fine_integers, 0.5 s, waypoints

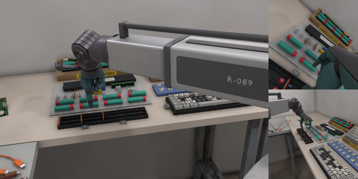R 701 259 45, -10 3 -99, 94 -33 -10, 30, tips 15 14 122, 15 81 122, 6 36 87, -9 31 79, -18 32 70. Base. Camera -117 513 494, 80 -41 -44, -47 -88 -4
70068,25851,4476,-25009,-17633,1027,2981,1462,1389,12173,1478,8128,12228,634,3612,8663,-892,3129,7887,-1792,3222,7030,0,0,0

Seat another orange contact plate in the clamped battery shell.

84106,27274,3502,-25726,-17973,111,2975,1469,1396,12174,1420,8172,12229,668,3588,8604,-894,3103,7805,-1749,3193,7044,-7,-3,1
